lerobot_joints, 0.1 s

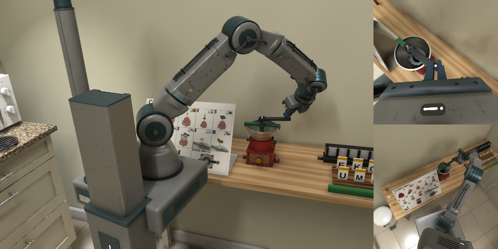R joints 50 43 10 86 38 60 60, 568 -294 225, 40 49 -77, 81 -59 5, 7. Torso joints 584. Base. Camera -682 -590 727, 78 49 -39, 51 -86 -6
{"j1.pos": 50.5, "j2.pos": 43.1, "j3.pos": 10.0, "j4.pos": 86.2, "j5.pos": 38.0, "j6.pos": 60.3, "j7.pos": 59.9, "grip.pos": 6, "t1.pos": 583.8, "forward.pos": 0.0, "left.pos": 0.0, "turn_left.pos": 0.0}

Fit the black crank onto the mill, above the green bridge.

{"j1.pos": 50.8, "j2.pos": 44.3, "j3.pos": 10.1, "j4.pos": 85.0, "j5.pos": 38.3, "j6.pos": 61.7, "j7.pos": 60.2, "grip.pos": 0, "t1.pos": 583.9, "forward.pos": 0.0, "left.pos": 0.0, "turn_left.pos": 0.0}
